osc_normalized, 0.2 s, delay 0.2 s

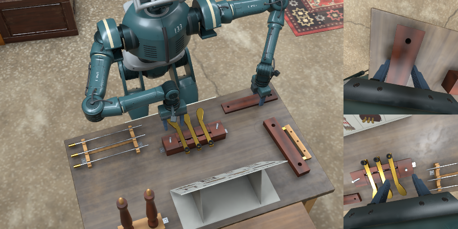R 377 -47 160, 12 1 -99, 0 -100 -1, 59. L 267 412 13, 0 0 -100, 100 0 0, 55. Base. Camera 1405 -355 1750, -56 16 -82, 31 95 -2

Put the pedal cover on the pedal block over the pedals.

[0.246, -0.177, 0.141, 0.002, -0.092, 0.003, -0.09, 0.001, 0.001, 0.015, 0.000, 0.000, 0.000, 0.17, 0.000, 0.000, 0.000]
